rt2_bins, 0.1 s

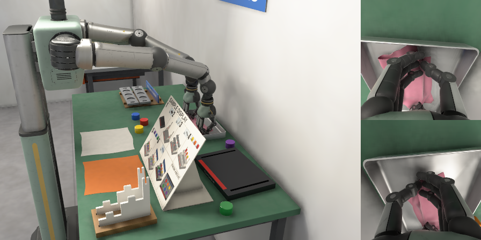R 684 -129 841, 0 0 -100, -100 0 0, 0, tips 0 -7 143, 23 0 142, 0 10 145, -23 1 143. L 673 70 841, 1 0 -100, 100 1 1, 0, tips 0 7 143, 23 -1 143, 0 -10 145, -23 0 143. Base. Camera 125 -1543 1617, 26 87 -43, 96 -28 1

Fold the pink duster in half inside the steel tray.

0 128 128 128 128 128 128 255 128 128 128 128 128 128 128 128 128 128 128 128 128 128 128 128 128 128 255 128 128 128 128 128 128 128 128 128 128 128 128 128 128 128
